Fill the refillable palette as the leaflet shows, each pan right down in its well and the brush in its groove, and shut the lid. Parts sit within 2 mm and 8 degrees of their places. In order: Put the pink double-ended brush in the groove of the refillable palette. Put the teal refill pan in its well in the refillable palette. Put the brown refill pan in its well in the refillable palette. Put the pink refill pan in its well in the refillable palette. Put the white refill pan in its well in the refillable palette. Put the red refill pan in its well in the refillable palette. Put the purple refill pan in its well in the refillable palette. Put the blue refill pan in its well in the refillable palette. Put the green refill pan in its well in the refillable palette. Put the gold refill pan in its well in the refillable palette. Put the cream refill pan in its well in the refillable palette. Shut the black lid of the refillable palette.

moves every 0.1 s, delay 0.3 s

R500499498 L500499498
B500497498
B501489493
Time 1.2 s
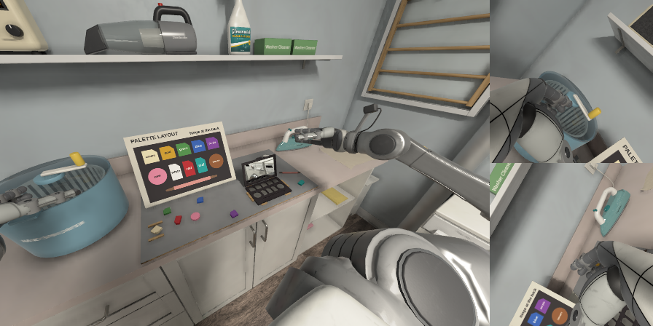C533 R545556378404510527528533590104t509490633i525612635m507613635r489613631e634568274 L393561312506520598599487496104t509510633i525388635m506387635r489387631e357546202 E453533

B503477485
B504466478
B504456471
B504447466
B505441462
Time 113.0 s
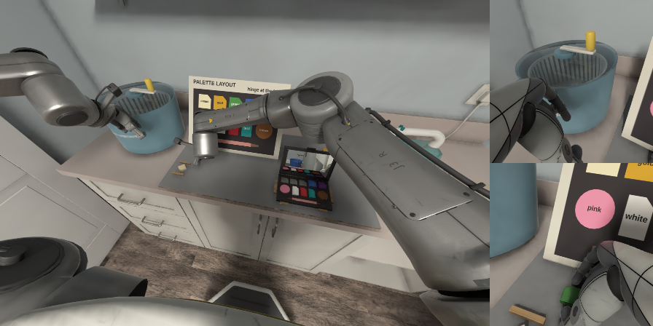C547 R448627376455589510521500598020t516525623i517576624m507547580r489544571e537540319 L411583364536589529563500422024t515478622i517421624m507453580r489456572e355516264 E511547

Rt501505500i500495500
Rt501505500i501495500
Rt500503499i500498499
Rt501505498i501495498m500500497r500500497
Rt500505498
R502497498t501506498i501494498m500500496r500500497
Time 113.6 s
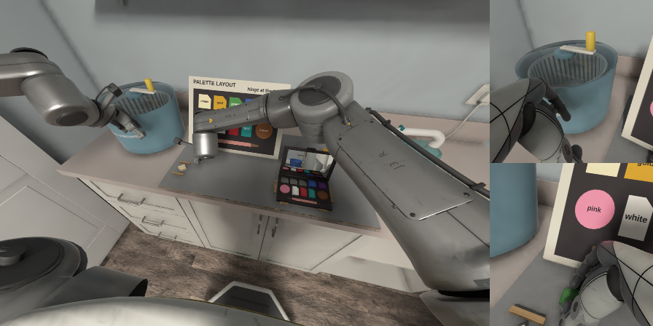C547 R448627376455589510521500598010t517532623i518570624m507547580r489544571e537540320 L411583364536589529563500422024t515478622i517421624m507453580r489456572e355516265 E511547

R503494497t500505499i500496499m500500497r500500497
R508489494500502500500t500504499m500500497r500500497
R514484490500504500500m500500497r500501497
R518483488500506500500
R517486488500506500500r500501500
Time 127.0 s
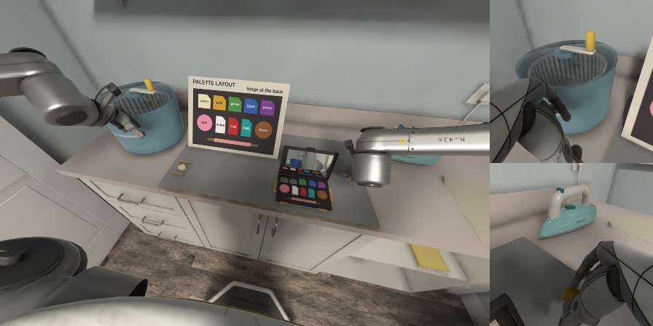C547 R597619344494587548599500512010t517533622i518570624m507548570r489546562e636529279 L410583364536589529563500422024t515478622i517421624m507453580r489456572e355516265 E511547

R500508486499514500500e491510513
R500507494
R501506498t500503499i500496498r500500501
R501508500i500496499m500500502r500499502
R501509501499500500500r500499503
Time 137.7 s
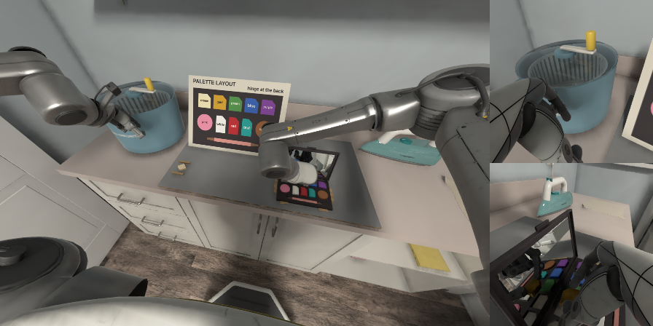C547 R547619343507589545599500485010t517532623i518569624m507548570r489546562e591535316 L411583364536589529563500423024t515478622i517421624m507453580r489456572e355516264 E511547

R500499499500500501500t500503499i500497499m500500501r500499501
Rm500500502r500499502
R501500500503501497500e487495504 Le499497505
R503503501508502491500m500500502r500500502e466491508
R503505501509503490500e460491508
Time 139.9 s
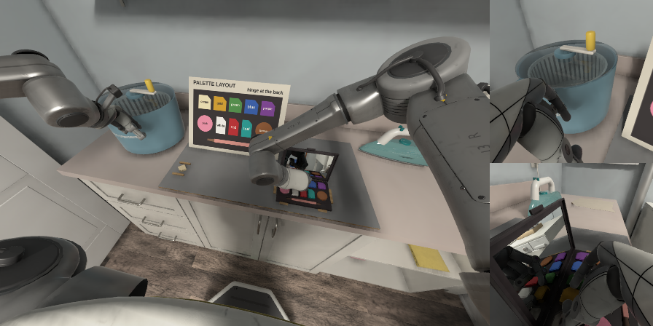C547 R546626344514586549597498477010t517533622i518570624m507548573r489545565e573528319 L411584364536589529563500422024t515478622i517421624m507453580r489456572e355516265 E511547

hold
Rt500502499i500498499 Lt500501500i500498500
Rt500499500i500499500
Ri500501500
Rt500499500
R501499499t500499500i500502500
Rt500498500i500503500
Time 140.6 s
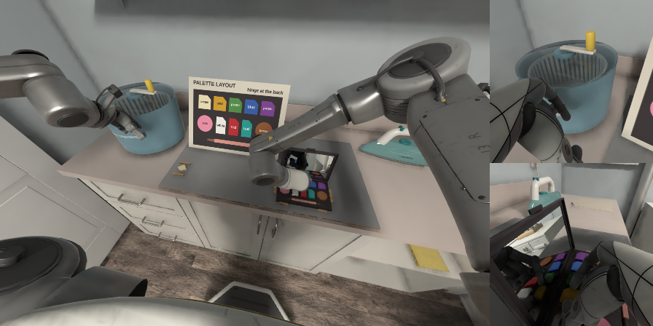C547 R546626343514586549597498477010t517532622i518570624m507548573r489545565e573528319 L411584364536589529563500422025t515478622i517420624m507453580r489456572e355516265 E511547

hold
hold
R501498499498499501500i499501500 L503501498500499500500
R501496500494498504500 L508505496500498500500
R504490500494497505500t500499500m500500502r500500501 L515512494500495500500
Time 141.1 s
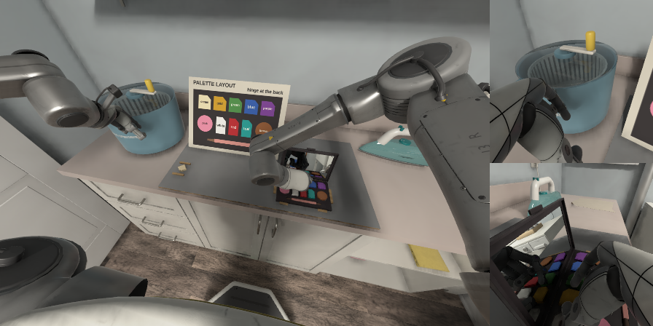C547 R546626343514586549597498477014t516530622i518573623m507548573r489545565e573528319 L411584364536589529563500422026t515478622i517419624m507453580r489456572e355516265 E511547

R508482499496498503500i500499500m500499504r500499504 L523519491500493500500
R513473498499498501500m500499505r500499505 L529527489500491500500
R520465498500498500500m500500504r500499504 L533534488500489501500
R530461498500497500500m500500503r500499503 L532540489500490501500
R539462497500496500500 L527544490500492501500
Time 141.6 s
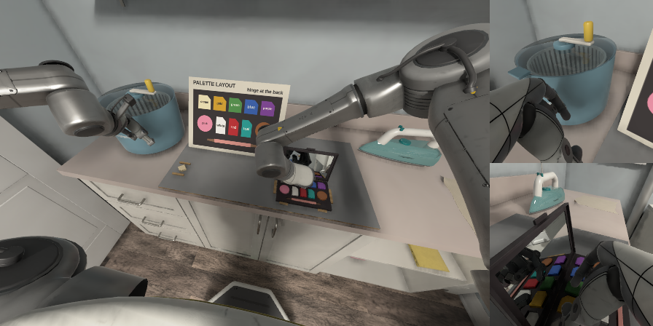C547 R547621343508590544598501480014t516529622i518573623m507547576r489544567e578524317 L417590361534589531569499427026t515479622i517419624m507453580r489456572e355521270 E511547

R547469496500496500500 L520545492500495501500
R553479496500496500500 L512542494500497500500
R558488496500496499500 L507535496
R561494496501496499500e547491463 L503525497
R562499496501496499500m500500501e545496462 L502514498
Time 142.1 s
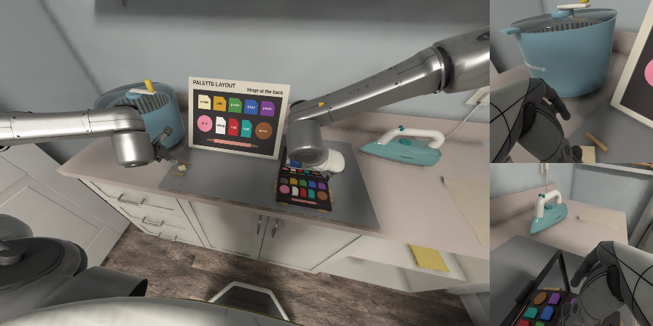C547 R565604342505590544599501486014t516529622i518572623m507547580r489543571e596508306 L430612357529589535578500437026t515479622i517419624m507453580r489456572e358541291 E511547

R562502495500496500500e543499459
R557505495500496500500e538503462
R549507496501496500500e529505468
R537509497e520507479
R523509498500499499500 L500500499
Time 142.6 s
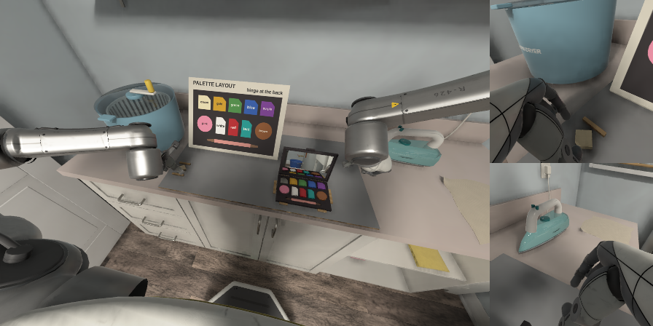C547 R596603341502590544600501494014t516529622i518572623m507547580r489543571e621505286 L431621357529589535578499438026t515479622i517419624m507453580r489456572e359550295 E511547

R512507499500499499500
hold
hold
hold
hold
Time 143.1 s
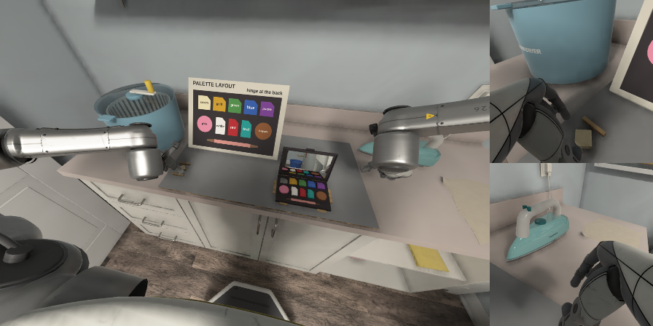C547 R610607341500589545600501498014t516529622i518572623m507547580r489543571e631507275 L431622357529589535578499438026t515479622i517419624m507453580r489456572e359550295 E511547

hold
hold
R499499499
hold
R500499499
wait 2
L502502501500500501500
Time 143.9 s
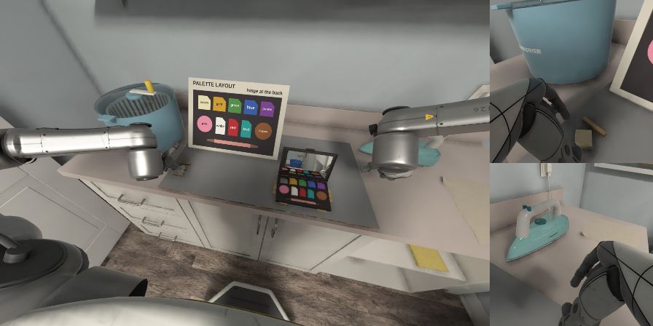C547 R609607340500589545600500498014t516529622i518572623m507547580r489543571e631507275 L431621357529589535578499438026t515479622i517419624m507453580r489456572e359550295 E511547

L503505503
L505509506
L506511507
L506510506
L504508504
L502506501
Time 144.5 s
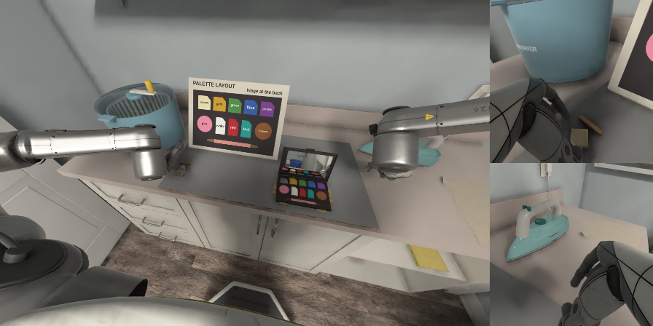C547 R609607341500589545600500498014t516529622i518572623m507547580r489543571e631507275 L432624359528589535578500438026t515479622i517419624m507453580r489456572e360553297 E511547

L501504500
hold
hold
hold
Lt500497500i500504500
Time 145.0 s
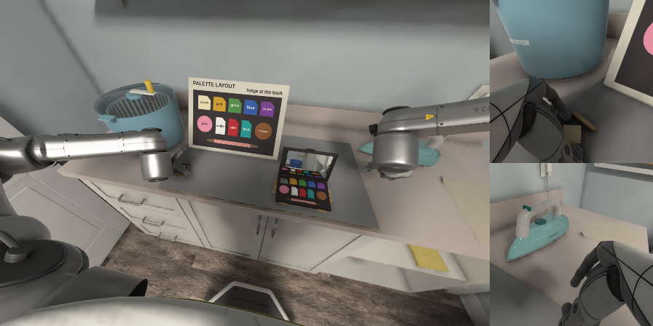C547 R609607340500589545600500498014t516529622i518572623m507547580r489543571e631507275 L433628361528589535578500438026t515479622i517419624m507453580r489456572e362557300 E511547

Lt501495500i501505500
Li501505500
Lt501496500i501505500
Lt501496500i500505500
Lt501496500i500505500
Lt500496500i500505500
Lt500499500i500505500
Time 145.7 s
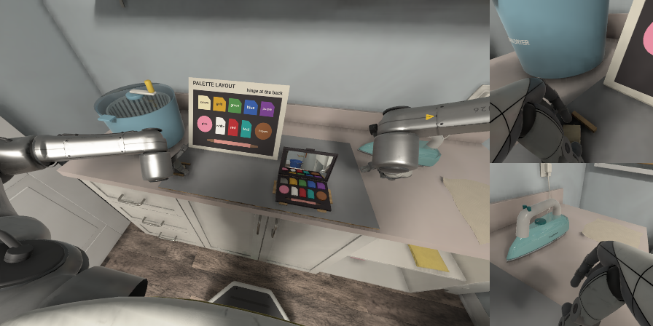C547 R609607341500589545600500498014t516529622i518572623m507547580r489543571e631507275 L433628361528589535578500438018t516474622i518425624m507453580r489456572e362557300 E511547

L500498499t500498500i500502499m500500499r500500499
L501496499t500495499i501505498m500500497r500500497
L503492499500498500500t500495499i501504498m500500496
L508487498500495501500t500495499i501505499r500500497
L518485497500490500500t500497499i500503499m500500497r500500497
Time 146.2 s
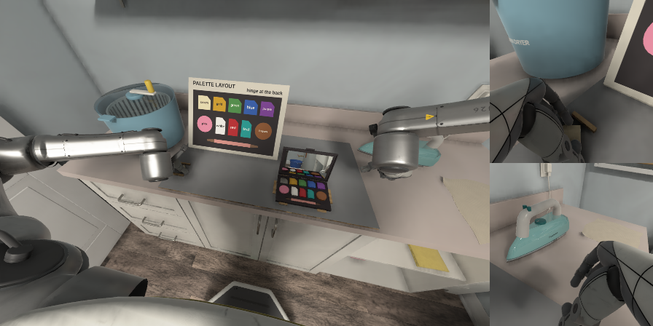C547 R609607341500589545600500498014t516529622i518572623m507547580r489543571e631507275 L433628361528589535578500438013t516471622i518430624m507453580r489456572e362557300 E511547

L530484496500485500500m500500497r500500497
L539488495500482500500m500500497r500499497e546528548
L544492494500480501500t500496499i501504498m500499497e558520555
L547496494499480500500i501505498r500499498e570490560
L551498493499479500500t500495499m500499498r500499498e585462562
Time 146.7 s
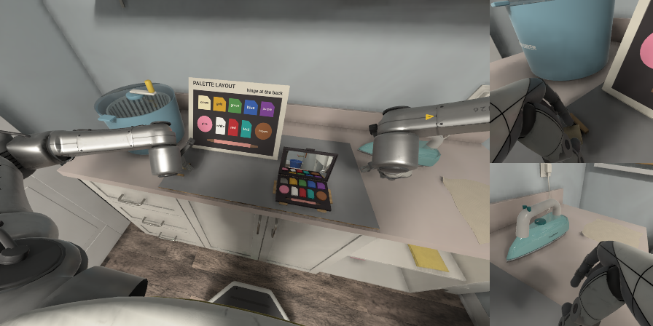C547 R609607341501589545600500498014t516529622i518572623m507547580r489543571e631507275 L440622361524589539586500448010t516469622i518431624m507453575r489456567e369561308 E511547

L554499493500476501500t500495499m500500498r500499498e596455556
L551501493500476502500t500495499e592467541
L545504493500479501500t500495499r500500499e576485525
L532506495499485500500e550496513
L519507497499490500500e532502506
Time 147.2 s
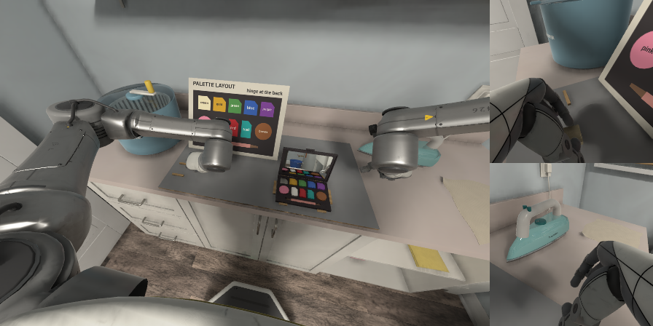C547 R609607340501589545600500498014t516529622i518572623m507547580r489543571e630507275 L463621358509589545598499482011t516469622i518432623m507452571r489454563e405555336 E511547

L507507498499495500500e516500503
L502506499t500496499i500504499e509499501
L500506500t500497499i500503499e504497501
L500507502m500500502r500500502e506494501
L499509501r500501502e505496501
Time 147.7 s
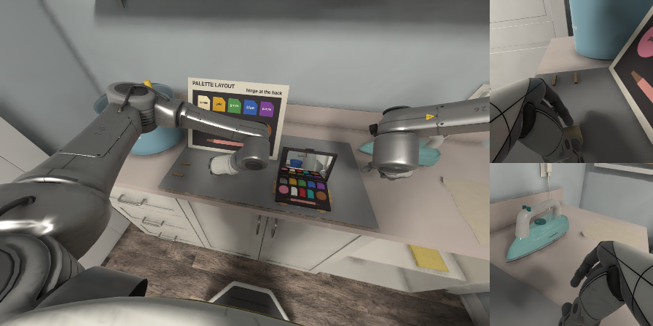C547 R609607340500589545600500498014t516529622i518572623m507547580r489543571e630507275 L477624356496589545600501507011t516469622i518432623m507452570r489454562e429551343 E511547

L499505501m500500502r500501502e503496501
L498503500e502499500
Le501500500
hold
Lm500500501
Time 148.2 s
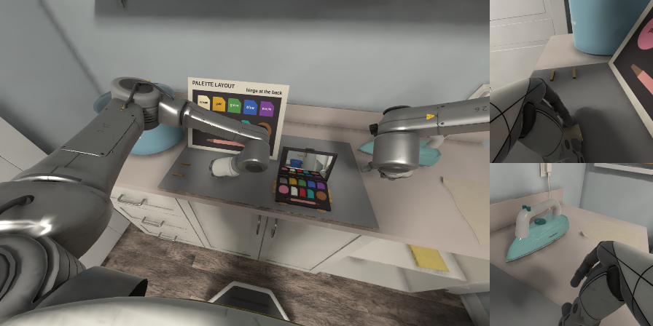C547 R609607340500589545600501498014t516529622i518572623m507547580r489543571e630507275 L477628357496589545600501507011t516469622i518432623m507452572r489455564e431549344 E511547

hold
Lt500499500i500501500m500501500
Lt500501500i500499500m500500499
hold
Lt500501500
Lt500502500i500498500
Lt499503500i499497500
Lt499506500i499493500m500500502r500500501
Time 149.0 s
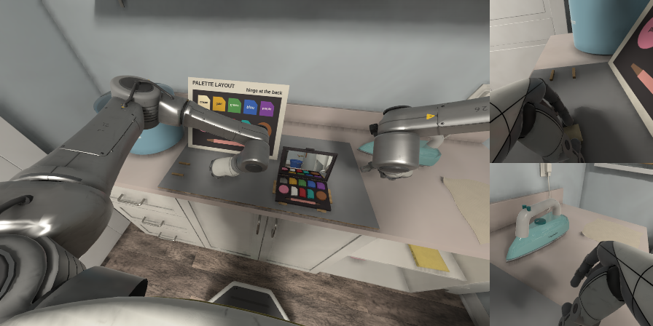C547 R609607340500589545600501498014t516529622i518572623m507547580r489543571e630507275 L477628357496589545600501507012t516470622i518431623m507453572r489455564e431549344 E511547

Lm500501505r500501504
Lt500502500m500500506r500501505
Lm500500505r500501505
R503499498 L499497499m500500503e501496501
R509498497 L499495499m500500502r500500502e504490500
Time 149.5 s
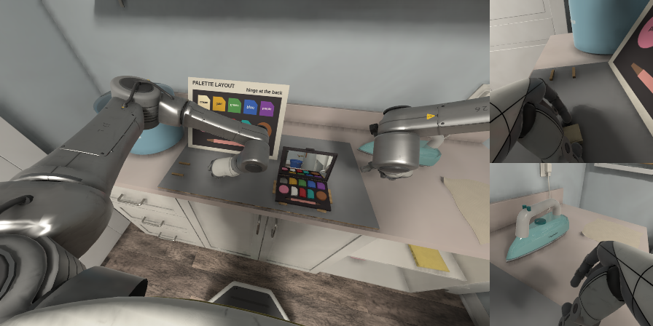C547 R609607340500589545600501498014t516529622i518572623m507547580r489543571e630507275 L477628357496589545600501507021t515476622i517424623m507453575r489456567e431549344 E511547

R519496495 L499492499500503500500e502486500
R528495493 L500490499500507500500e501482499
R533494492e515501474 L499488499500515500500e500471498
R533495492e517504473 L498489498500522500500e496466497
R526494494e515505479 L497489499500530500500e487467495
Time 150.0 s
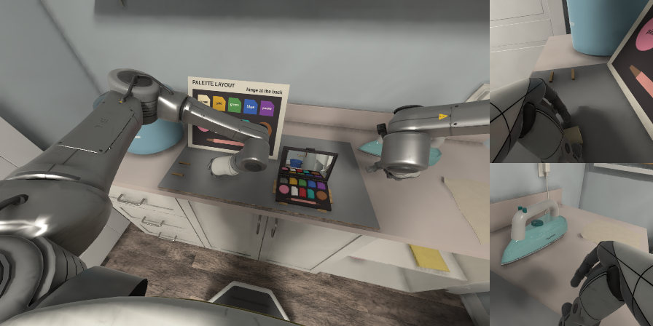C547 R615606339500589545600501498014t516529622i518572623m507547580r489543571e632507271 L477626357498589545600501504021t515475622i517424623m507453580r489457571e432545344 E511547

R518498495e511510483 L495495499499535500500e476475493
R508497497e506506491 L495494501499538500500
L495494500499538500500e458483487
R499498499 L495494500500539500500e452485483
L493496500500539499500e449484478
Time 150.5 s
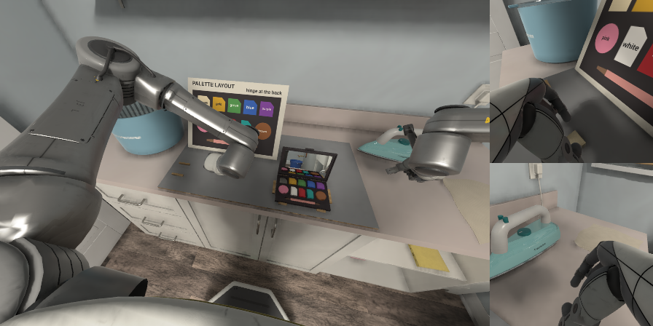C547 R628605337500589545600501498014t516529622i518572623m507547580r489543571e640510258 L477622357519590540590501457021t515475622i517423623m507453580r489457571e427531342 E511547

L492496501500539499500e449482474
L490498500500539500500e449484471
L490499501500536500500e456487471
L491501501500531499500e462493474
L493501501500523499500e470501480
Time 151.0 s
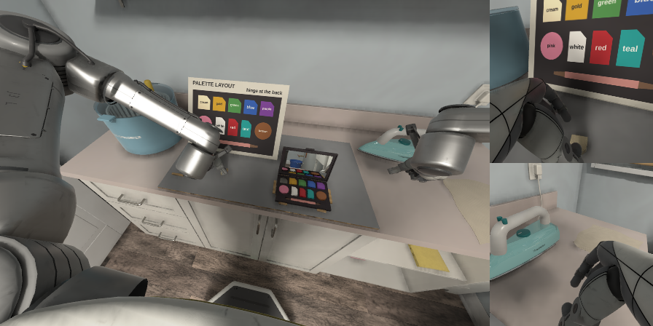C547 R629605337500589545600501498014t516529622i518572623m507547580r489543571e641510256 L476621357539590519543500410021t515475622i517423623m507453580r489457571e404521333 E511547

L495501501500515499500e481503488
L497500500500508499500
hold
hold
hold
